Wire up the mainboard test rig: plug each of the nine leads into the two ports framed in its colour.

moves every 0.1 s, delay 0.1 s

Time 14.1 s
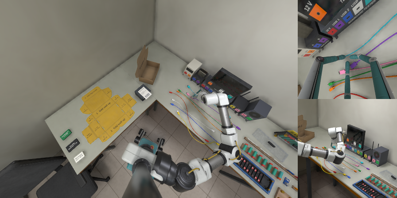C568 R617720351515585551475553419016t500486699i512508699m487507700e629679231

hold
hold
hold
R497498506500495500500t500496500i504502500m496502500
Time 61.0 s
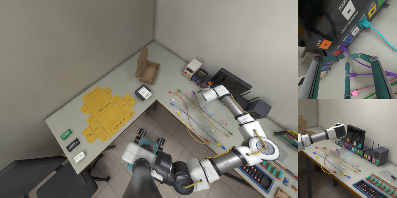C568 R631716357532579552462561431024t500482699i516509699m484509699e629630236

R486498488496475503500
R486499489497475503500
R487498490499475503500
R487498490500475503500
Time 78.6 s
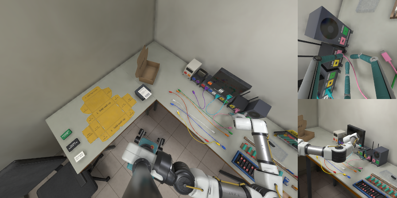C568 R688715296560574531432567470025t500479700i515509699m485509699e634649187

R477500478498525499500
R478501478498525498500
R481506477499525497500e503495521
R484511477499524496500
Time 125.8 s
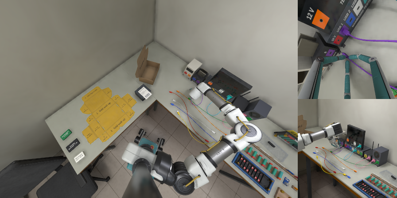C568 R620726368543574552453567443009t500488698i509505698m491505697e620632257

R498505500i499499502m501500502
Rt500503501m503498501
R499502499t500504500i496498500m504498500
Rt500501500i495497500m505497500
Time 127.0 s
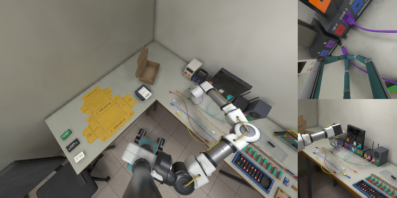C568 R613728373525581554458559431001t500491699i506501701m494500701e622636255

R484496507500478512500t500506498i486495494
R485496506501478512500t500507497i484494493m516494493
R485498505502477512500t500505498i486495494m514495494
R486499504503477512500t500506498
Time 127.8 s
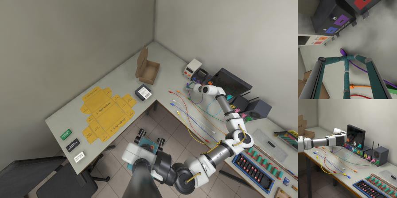C568 R599727377475579556482553417000t500493698i506501701m495500701e627657248

R481503504508481510500t500505499
R481504503508484509500
R484505503507488507500i487495495m514495495
R488504501t500501499i492498496m508498496
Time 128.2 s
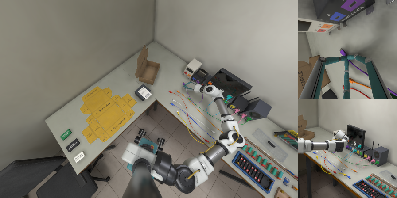C568 R592728378455570555493559419000t500492699i506500701m495500701e625668249

Rt500496500i501504498m499504498
Rt500492501i508508499m492508499
R497502499500499500500t500492501i509509500m491509500
Rt500494501i509510501m492508500
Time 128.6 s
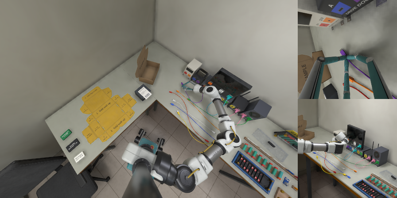C568 R590728379451567556494561421009t500486699i507501697m490505699e625670249

Rt500499500i510511502m497502500
Ri510512503m500499500
Ri511512504m501499500
Ri512513504
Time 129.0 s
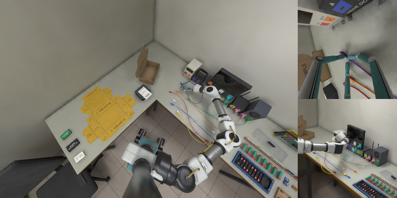C568 R590728379451567555495561421016t500484699i510503697m485508699e625670249

R500503499t500499500i513514505
R500500498i514515505
R500497498500500499500t500498500i517516505m498501500
R499494498502501494500i518517505
R498493497505501489500i517516504
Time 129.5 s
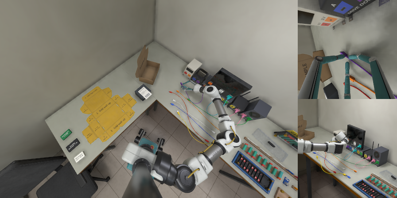C568 R590727379451567556495562421021t500482699i513507698m484509699e625669249

R497493497507501485500i516514504
R496494497508501483500i513510503
R496493497508501482500i510508502e507477492
R496493497508501482500i506504501
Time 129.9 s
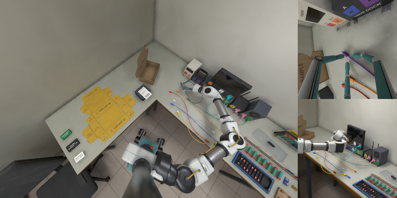C568 R590725379462569562504568426032t500481699i523517701m483509699e628663245

R494492496508501482500i502501501
R493492495508500483500i494495499
R493493496505500488500i490491498
R495496497503500493500i491492498
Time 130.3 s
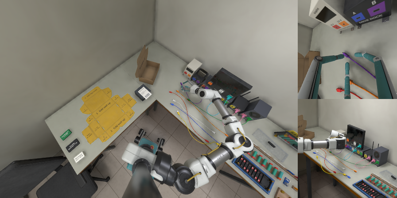C568 R590722378477569568518572433032t500481699i524516701m483509699e629654243

hold
hold
hold
hold
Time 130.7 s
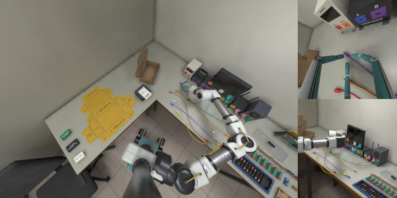C568 R589722377479569569520572434026t500481699i517510700m483509699e629653243

R492498503500499500500t500505500i495497499m504498500
R486498506
R480499508500498500500t500501500i498498500m502499500
R479501509499497500500t500505499i493495498m507496498
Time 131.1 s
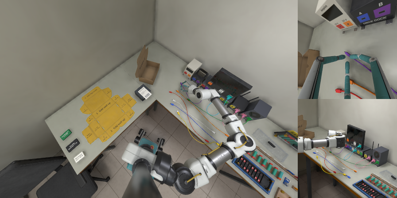C568 R586722379479569569521572434017t500485699i513508699m487508699e628653246

R482505509499497500500t500501500i499499500m501499500
R485509508500497500500t500504499i496498499m504498499
R491511506500498500500t500498501i503502501m498501501
R494511504m498501501
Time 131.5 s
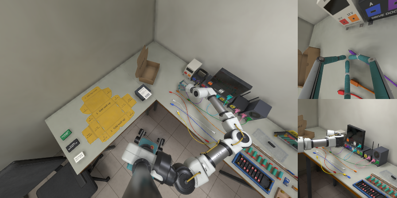C568 R581725382476570568523572434010t500488699i510505699m490505699e626655250

R499507503500499500500
R502503502t500499500
R505498502
R506495502
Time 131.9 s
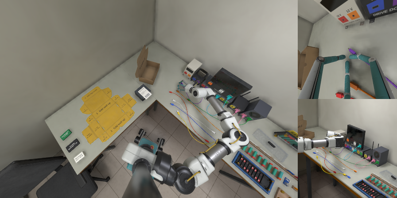C568 R582727383475570567524572434015t500486700i512507699m488507700e625657251

R507494502
R508495502
R508497503
R508499503
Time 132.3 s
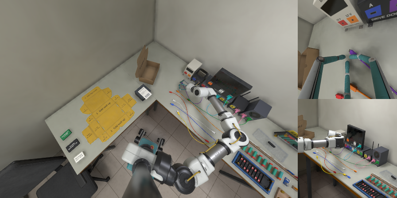C568 R585725384476570567524572434015t500486700i512507699m488507700e625658250

R506499502
R506499502
hold
hold
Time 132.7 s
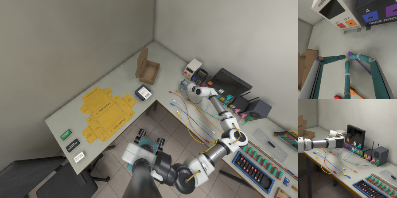C568 R587726385475570567524572434015t500486700i512507699m488507700e625659250

hold
hold
R500499500501503500500
R501499500501505500500
R503499501i500501501
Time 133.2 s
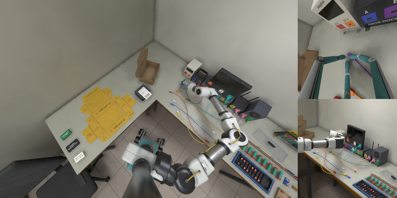C568 R588726385477569568522572434015t500486700i512506699m488507700e625658250

R505499501
R505501502
R503502501
R501502500
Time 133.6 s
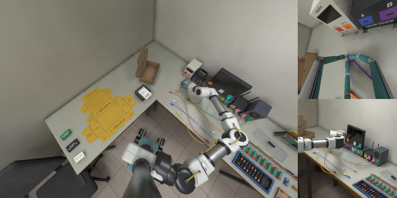C568 R590726386478569569521572434013t500486700i510505699m488507700e625658250

Ri502503501
Ri503504501
hold
Ri504505501
Ri504506502
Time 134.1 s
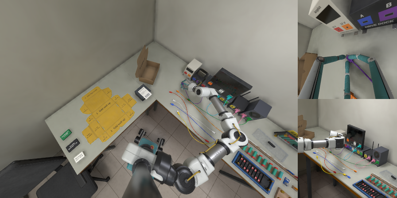C568 R590726386478569569521572434013t500486700i510504699m488507700e625658250

R499501500t500498500i507508502m498502500
R499503500499501500500
R499505500i507509502m498501500
R498506500
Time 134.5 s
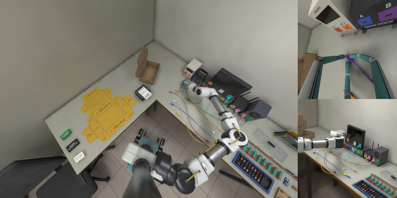C568 R590727386479569569520572434021t500484700i516509700m486508700e625659251

R498504499
Ri502504501
hold
R498503500i501505502
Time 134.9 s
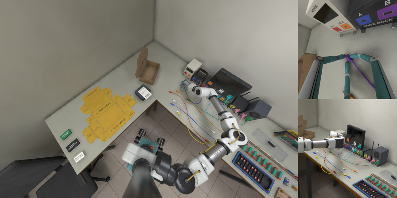C568 R590728386479569569520572434020t500484700i516508699m486507699e625659251

Rt500501500i500502501m501500500
R498503500t500506498i494499499m507497498
R498503499t500510497i489496497m512494496
Rt500510497i488496496m512494496
Rt500506498i494498498m503499499
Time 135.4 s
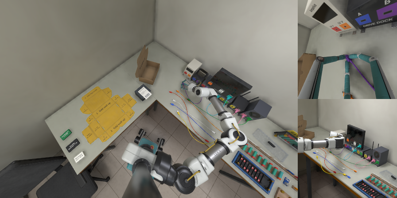C568 R590728386479569569520572434010t500487699i513505698m493503697e625659251

Rt500507498i493498498m503499499
Rt500509497i492497497m504498498
R497500499t500510497i490496497m506497498
R497497499t500511496i489495496m507497497
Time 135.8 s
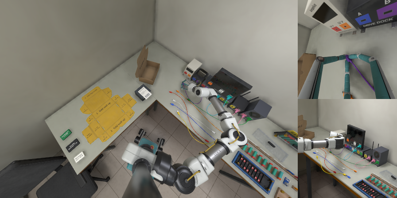C568 R590728386479569569520572434010t500487699i512505698m493503697e625659251

R497494499i488494496m508496497
R498490499e500494501
R499486499i489491495m509495496e500492500
R499483499e500492500
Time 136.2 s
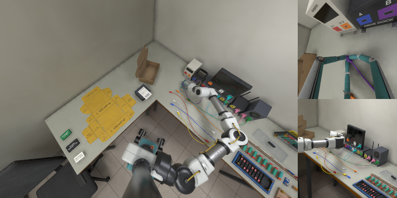C568 R590726386479570569520572433008t500488698i511506698m493504697e625657251

R498481499e501494498
R498483500
hold
hold
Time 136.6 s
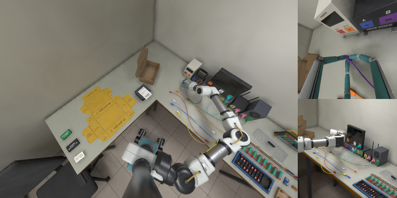C568 R590722386479570569520572433008t500488698i512506698m494503697e625655251

R499496499i490491495
hold
hold
R498504499
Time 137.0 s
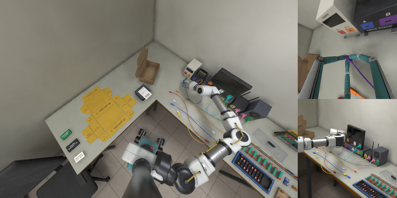C568 R590721386479570569520572433008t500488698i512505698m494503697e625654250

R498511499500499499500
R498516499
R498516499t500509497i491490496
R498513499
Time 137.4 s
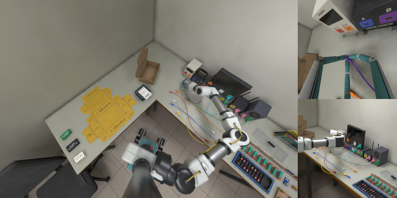C568 R590725386479570568521572433008t500488698i512505698m494503697e625657251

R499508499t500507498i493493497m506496497
R499503500t500503499i497498499m502499499
R500500501t500499500i500501500m499500500
R500497501i501501500m499501500
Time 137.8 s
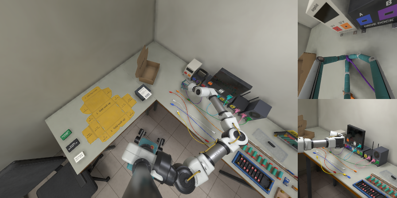C568 R590728386479570568521572434010t500487698i513505698m493503697e625658251

R500495501i499500500
R498495500i500500499
R495495500t500496500i503502500m497502500
R493496499t500493500i507505500m490506501
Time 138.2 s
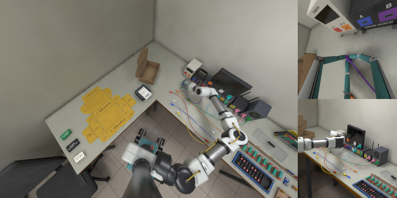C568 R590727386479570568521572434014t500486698i514507698m491505697e625658251

R491497498t500493501i506505501m490506502
R490496497i503503501
R489494496t500498501i500501501
R489494496m499501501
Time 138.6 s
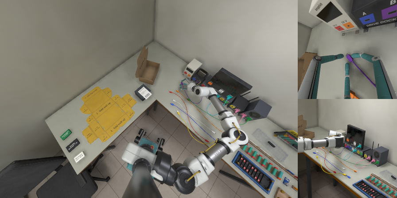C568 R588726386479570568521572434031t500479699i520511699m482510699e625656251

R489495496t500499500
R489497496
R489498497
R490497497
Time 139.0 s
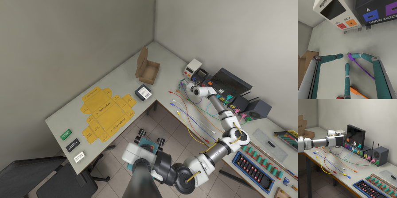C568 R584725385479570568521572434032t500478699i520511699m481511700e625655252

R492496497
R494496498
hold
R497498499
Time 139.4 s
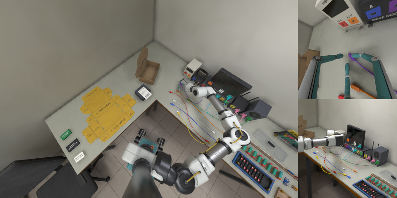C568 R583724384479570569521572434032t500478699i520511699m481511700e625654252

hold
hold
hold
hold
